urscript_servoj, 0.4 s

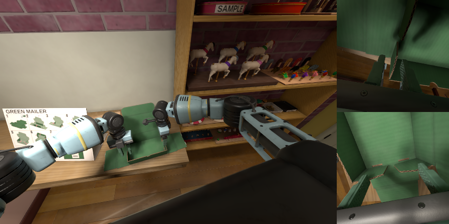R joints 90 23 -98 80 80 -75 -31, 511 -113 78, 1 1 -100, 100 0 1, 93. L joints 84 19 -90 71 87 -86 52, 477 97 67, -24 -3 -97, 0 -100 3, 30. Torso joints 498. Base. Camera 118 -25 629, 71 -23 -66, -30 -95 0
servoj([1.5667, 0.4011, -1.7057, 1.3950, 1.3994, -1.3041, -0.5429]) # right
rq_move(40) # right
servoj([1.4581, 0.3249, -1.5655, 1.2449, 1.5200, -1.4974, 0.9139]) # left
rq_move(185) # left
set_torso([0.498])
set_base([0.000, 0.000, 0.0000])

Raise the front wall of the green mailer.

servoj([1.5469, 0.3989, -1.7211, 1.3844, 1.3854, -1.2881, -0.5482]) # right
rq_move(39) # right
servoj([1.4958, 0.6006, -1.5898, 1.5198, 1.3778, -1.3329, 0.8801]) # left
set_torso([0.497])
